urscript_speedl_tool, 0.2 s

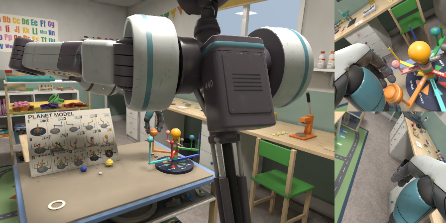R 278 184 1580, 0 100 1, -29 -1 96, 119, tips 21 -14 152, 30 130 154, 6 130 155. L -61 338 1202, 0 100 -1, -68 -1 -73, 43, tips 21 -25 153, 34 -89 155, 8 -88 154. Camera 536, 1 20 98, 100 -3 0

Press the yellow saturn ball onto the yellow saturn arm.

speedl(in_tool([0.000, 0.000, 0.000, 0.00, 0.00, 0.00]), a=5) # right
rq_move(0) # right
set_thumb([0.000, 0.000, 0.000]) # right
set_index([0.000, 0.000, 0.000]) # right
set_middle([0.000, 0.000, 0.000]) # right
speedl(in_tool([0.000, 0.000, 0.000, 0.00, 0.00, 0.00]), a=5) # left
rq_move(148) # left
set_thumb([0.005, -0.003, 0.000]) # left
set_index([0.000, 0.000, 0.000]) # left
set_middle([0.005, -0.004, 0.000]) # left
